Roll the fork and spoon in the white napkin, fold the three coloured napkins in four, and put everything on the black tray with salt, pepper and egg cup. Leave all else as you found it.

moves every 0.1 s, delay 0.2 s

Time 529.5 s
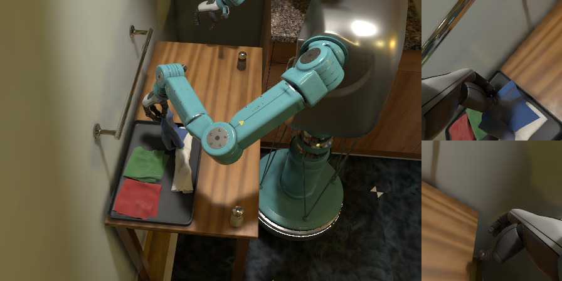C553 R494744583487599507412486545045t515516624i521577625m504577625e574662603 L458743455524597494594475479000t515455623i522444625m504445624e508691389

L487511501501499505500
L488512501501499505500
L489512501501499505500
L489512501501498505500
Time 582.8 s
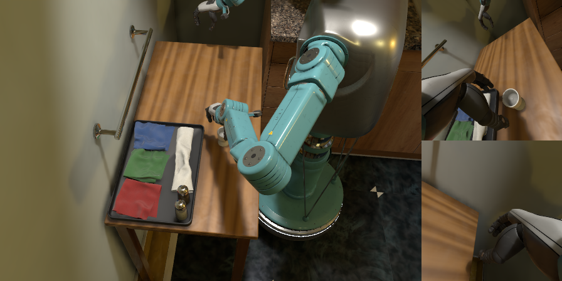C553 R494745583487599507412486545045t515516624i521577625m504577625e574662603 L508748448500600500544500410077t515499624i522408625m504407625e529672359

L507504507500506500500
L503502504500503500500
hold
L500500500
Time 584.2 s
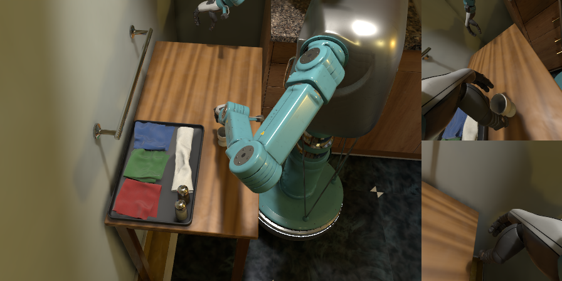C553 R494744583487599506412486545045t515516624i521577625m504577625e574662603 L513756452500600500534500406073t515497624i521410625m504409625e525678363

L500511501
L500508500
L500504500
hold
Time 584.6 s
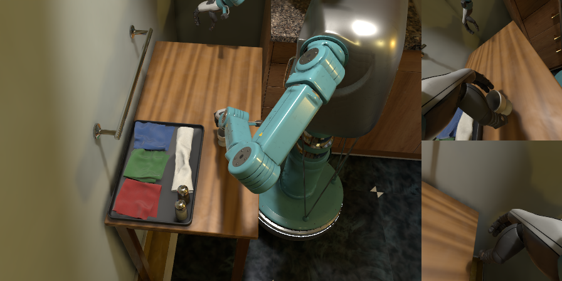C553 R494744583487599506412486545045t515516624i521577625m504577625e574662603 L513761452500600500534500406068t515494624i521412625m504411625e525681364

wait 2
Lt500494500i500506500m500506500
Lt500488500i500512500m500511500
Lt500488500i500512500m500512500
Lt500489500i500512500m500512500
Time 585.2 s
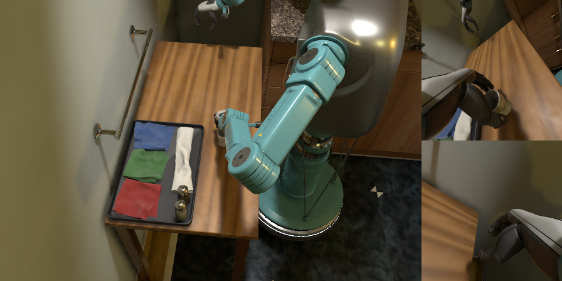C553 R494744583487599507412486545045t515516624i521577625m504577625e574662603 L513762452500600500534500406066t515493624i521413625m504412625e525681364

Lt500490500i500510500m500511500
Lt500502500i501500500m500501500
Lt500497499i500501499m500500499
Lt500491499i500504499m500501499
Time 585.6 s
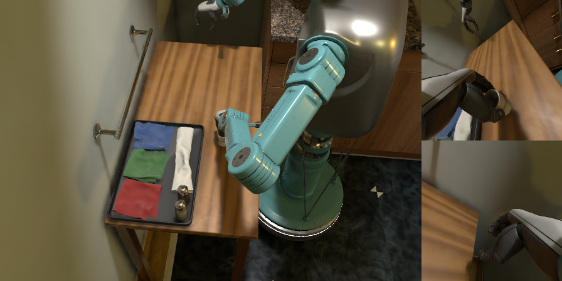C553 R494744583487599506412486545045t515516624i521577625m504577625e574662603 L513762452500600500534500406041t515482625i521426626m504425626e525681364

Lt501487498i499507499m500503499
L500500500m500504499
Lt501487498i499509499m500507499
hold
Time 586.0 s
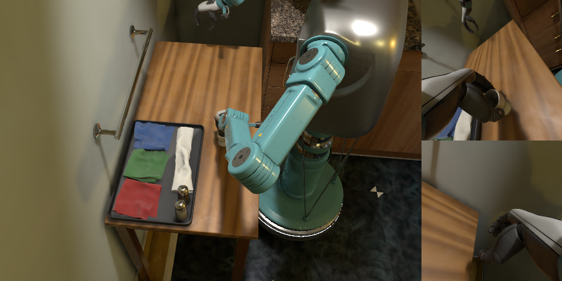C553 R494744583487599506412486545045t515516624i521577625m504577625e574662603 L513762452500600500534500406041t515481624i521426625m504425625e525681364

Lt500487498
Li500509498
hold
hold
L500498500
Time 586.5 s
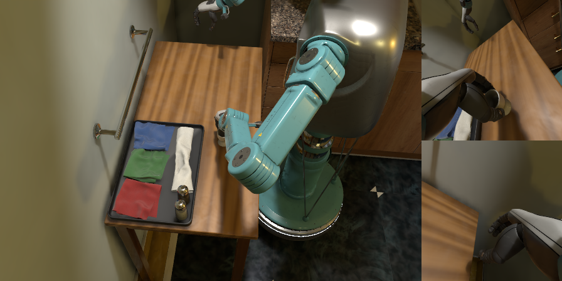C553 R494744583487599506412486545045t515516624i521577625m504577625e574662603 L513762452500600500534500406040t516481624i521427626m504426626e525681364

L499496500
L499492500
L499488499
L497485498
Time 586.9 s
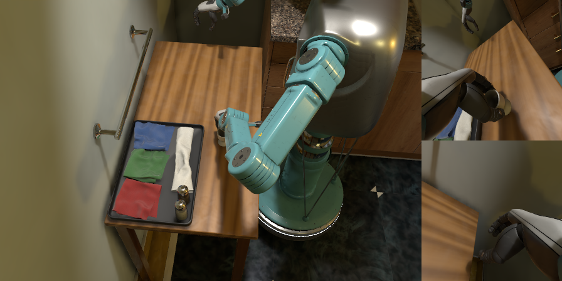C553 R494744583487599507412486545045t515516624i521577625m504577625e574662603 L513761452500600500534500406040t515482624i521428625m504426626e525680364

L494483496
L490483494499500499500
L487485491
L483486487
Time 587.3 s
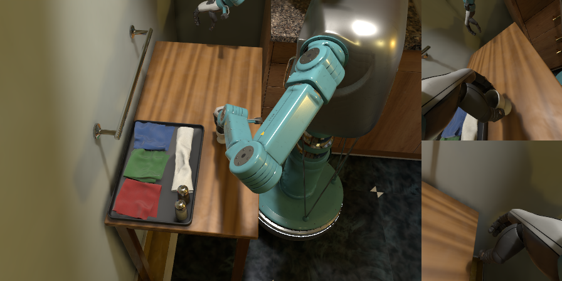C553 R494744583487599506412486545045t515516624i521577625m504577625e574662603 L511755451500600500534500406040t515482624i521428625m504426626e526677363

L480486485
L479487484
L478489483500501500500
L476492481500502500500
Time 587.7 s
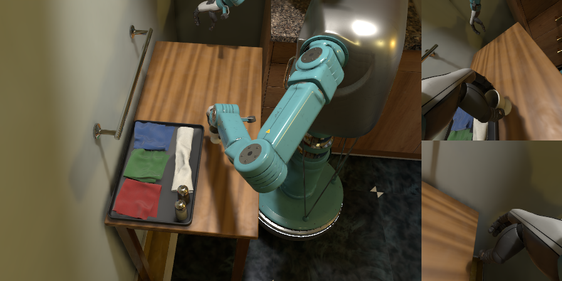C553 R494744583487599506412486545045t515516624i521577625m504577625e574662603 L505749446501600499534499406040t515482624i521428625m504426626e528671360

L474495480500503500500
L473497479500504500500
L473498478500505500500
L472499477500505501500
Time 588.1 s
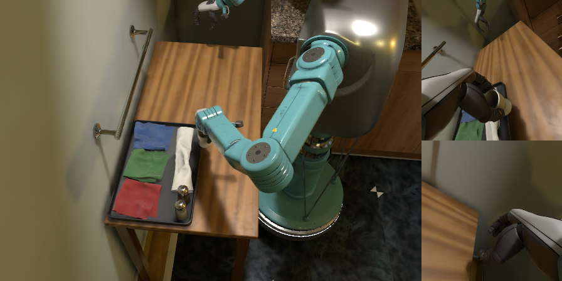C553 R494744583487599506412486545045t515516624i521577625m504577625e574662603 L495746439501600499531499405040t515482624i521428625m504426626e530667358

L472500477500505501500
L472500477500504500500
L473499477500504500500
L473499477500505500500
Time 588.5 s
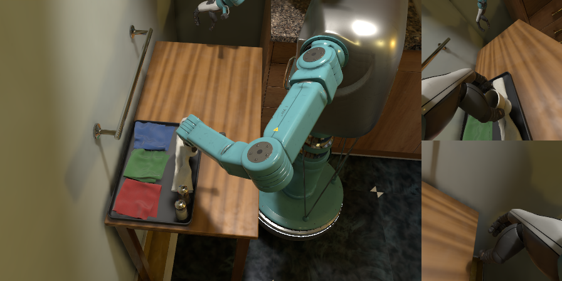C553 R494744583487599506412486545045t515516624i521577625m504577625e574662603 L483745429500600500525500403040t515482624i521428625m504426626e530667358

L474500477499505500500
L477501476499505500500
L481501474500505500500
L487501472500505501500e495499503
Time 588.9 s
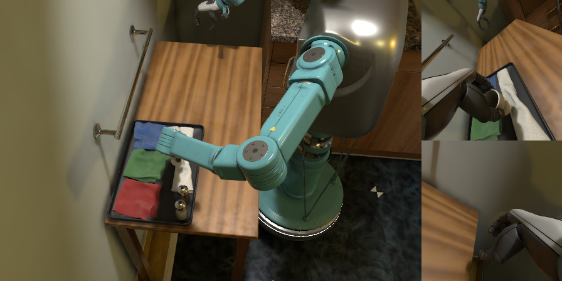C553 R494744583487599507412486545045t515516624i521577625m504577625e574662603 L472745419501600500518500402040t515482624i521428625m504426626e527668360

L492502471499505501500
L495503470499506500500
L497504469500506500500
L497504469500505500500
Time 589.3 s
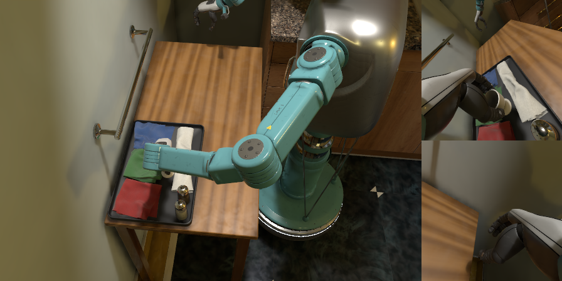C553 R494744583487599507412486545045t515516624i521577625m504577625e574662602 L466746408500600500511500401040t515482624i521428625m504426626e525668361

L498504470499505500500
L499506474499504500500
L500508478500503500500
L502511483
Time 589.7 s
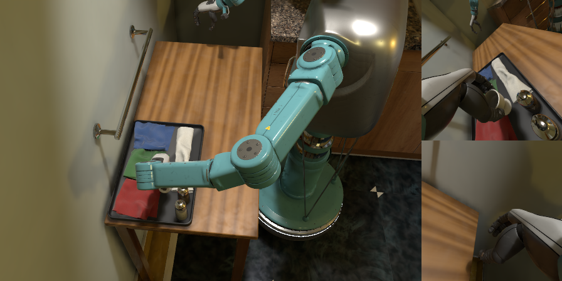C553 R494744583487599506412486545045t515516624i521577625m504577625e574662602 L465747395500600500502500400040t515482624i521428625m504426626e525670362

L503512488499501500500
L503513492
L502513494
L501512497
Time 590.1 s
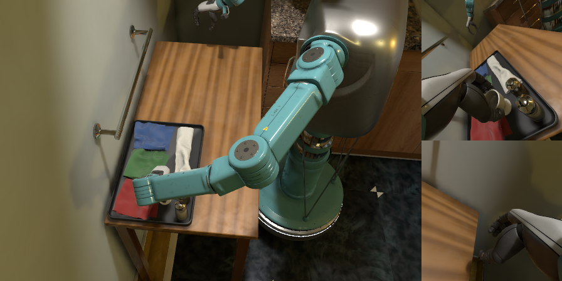C553 R494744583487599507412486545045t515516624i521577625m504577625e574662602 L465752388500600500499500400040t515482624i521428625m504426626e524672363

L501511499
L500507500500500500500
L500504500
L500502500
